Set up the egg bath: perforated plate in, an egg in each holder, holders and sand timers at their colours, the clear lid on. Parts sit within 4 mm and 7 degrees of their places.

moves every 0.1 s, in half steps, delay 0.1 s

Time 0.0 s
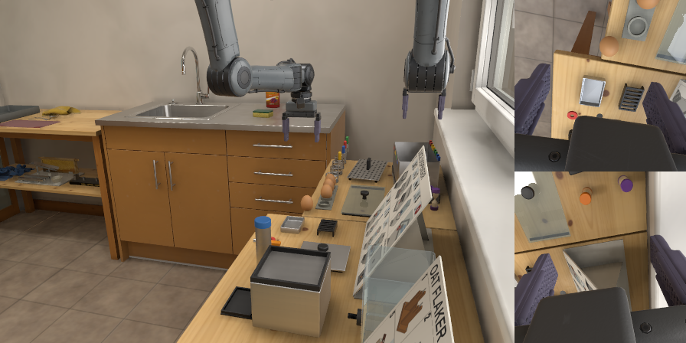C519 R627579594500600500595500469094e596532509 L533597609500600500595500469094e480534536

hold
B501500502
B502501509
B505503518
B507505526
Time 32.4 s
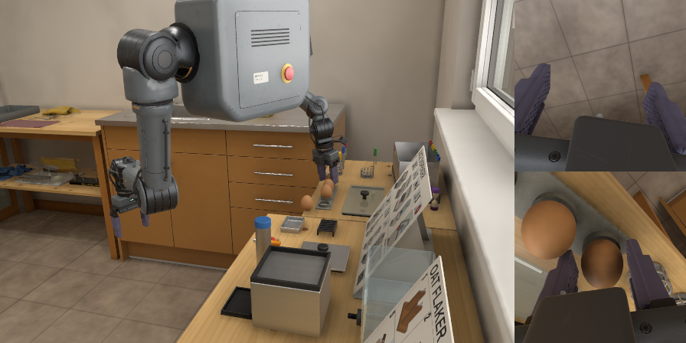C519 R563649649514598511438500579050e494535657 L389663584500600500568500573094e432600505

hold
R500500500
hold
hold
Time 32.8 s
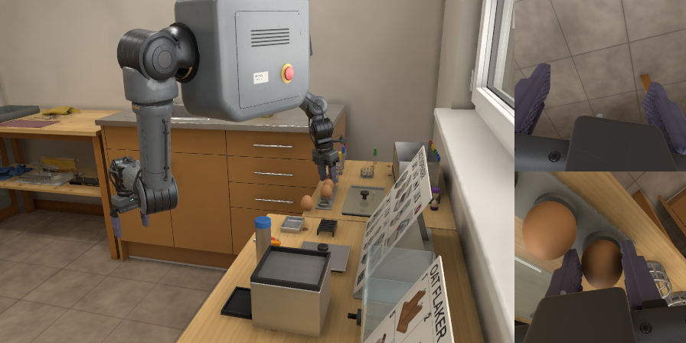C519 R563649649514598511438500579041e494535657 L389663584500600500568500573094e432600505

hold
R500482500
R501462507
R501454537498504501500
R503454569498506501500
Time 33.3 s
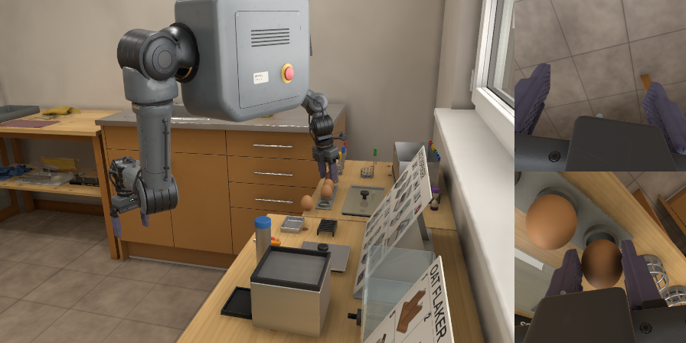C519 R563643650514598511439500579041e493530658 L389663584500600500568500573094e432600505

R505458588500506500500
R505462595502508499500 L500500500
R502464594500508500500
R502464594500506500500
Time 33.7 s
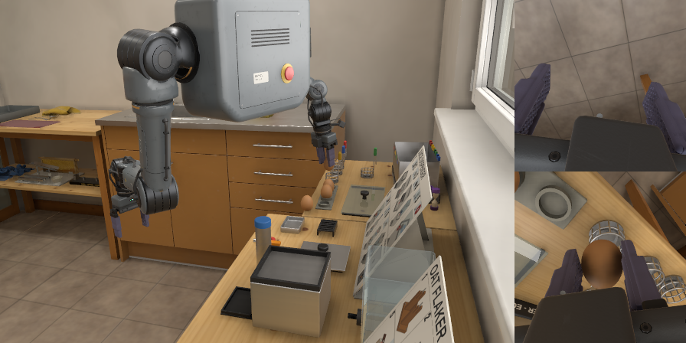C519 R564634670515598510443500582041e494520659 L389663584500600500568500573094e432600505

R505464595502506499500
R505464595502506499500
R508468595500508500500
R513474596501508502500
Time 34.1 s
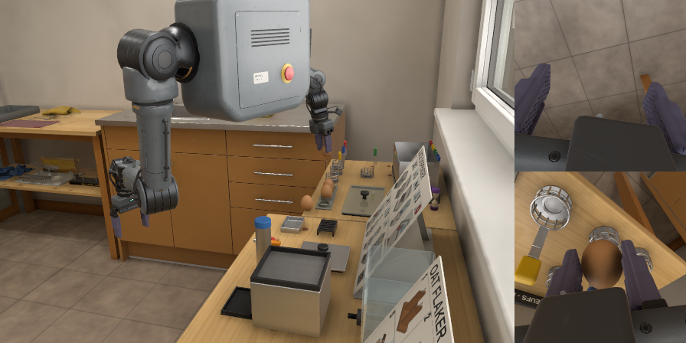C519 R565626691515598509447500585041e499515661 L389663584500600500568500573094e433600505

R528494592503508500500
R538518582502510499500
R551544556500512500500
R557562532500510500500
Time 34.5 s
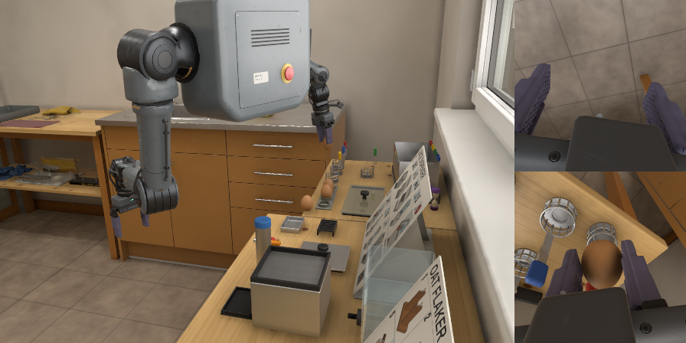C519 R571627710516598508454500589041e514520664 L389663584500600500568500573094e433600505

R550560512503506500500
R534548499503504500500
R518528497
R504508499
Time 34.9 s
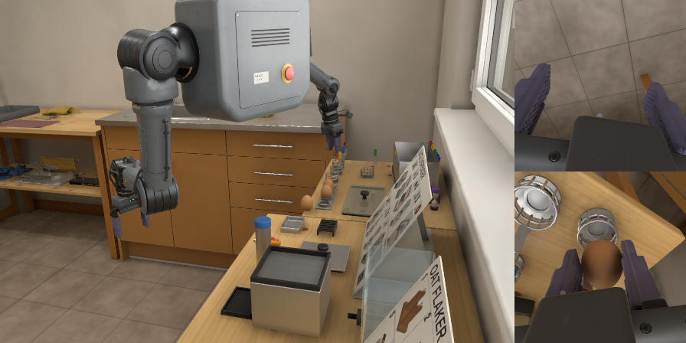C519 R581639713516598508458500591041e525528664 L389663584500600500568500573094e433600505

hold
hold
R500512500
R502526499
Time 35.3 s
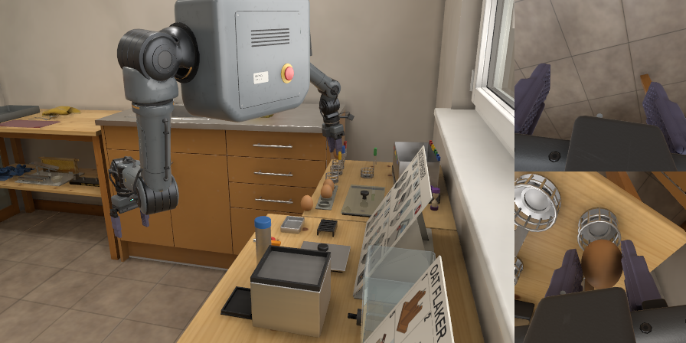C519 R581639713516598508458500591041e525529664 L389663584500600500568500573094e432600505

R502532499
R500532500
R500524500
R500516500
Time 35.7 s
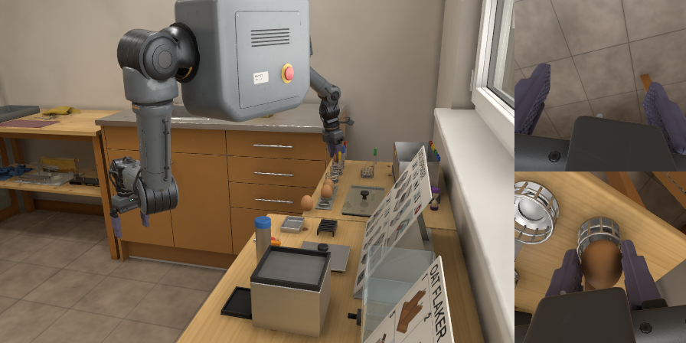C519 R581646713516598508458500591041e528534663 L389663584500600500568500573094e432600505

R500508500e502514499
hold
R498500501
hold
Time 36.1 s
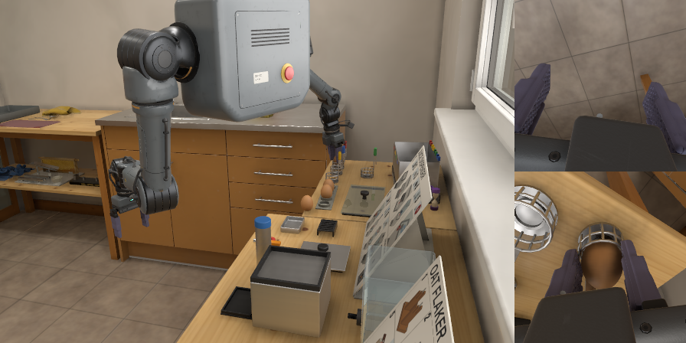C519 R581648712516598508458500591041e528536663 L389663584500600500568500573094e432600505

R500500500500500500510
R502500499500500500509
hold
hold
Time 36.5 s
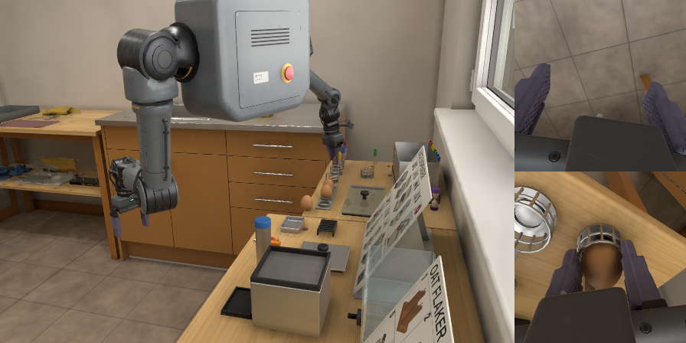C519 R581648713516598508458500591049e528536663 L389663584500600500568500573094e432600505

hold
hold
hold
hold
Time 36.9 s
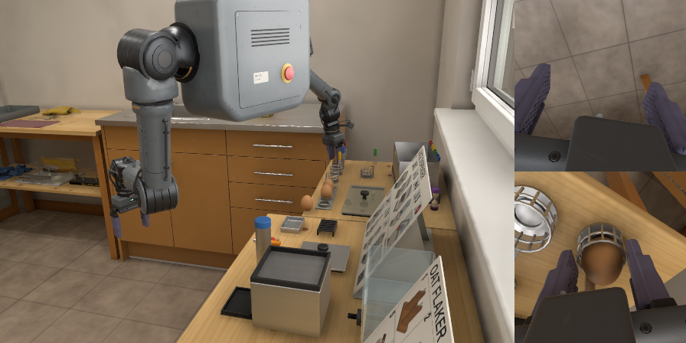C519 R581648713516598508458500591050e528536663 L389663584500600500568500573094e432600505

R497478500
R492454496498498501500
R485436491495488506500
R480426480493476513500
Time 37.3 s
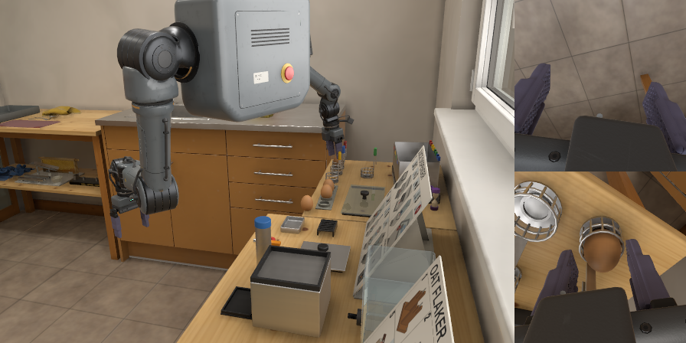C519 R579639711514599507455500589050e524529664 L389663584500600500568500573094e432600505

R476432466489470516500
R472446451489468516500
R467464437488468514500
R466480423485470514500
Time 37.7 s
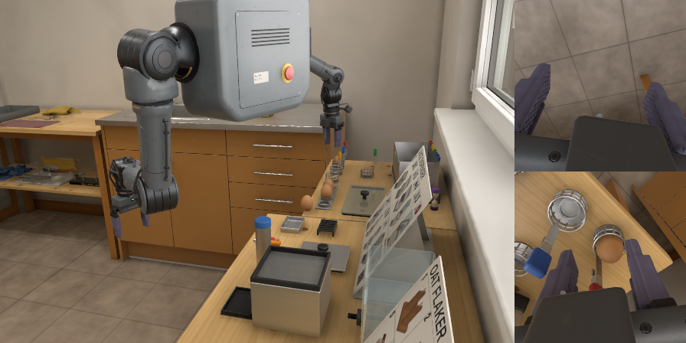C519 R573627701502600501435500576050e519521665 L389663584500600500568500573094e432600505

R463494410485470514500
R461504401485468514500
R462508398484468512500e469504496
R462508398483470511500e472496496
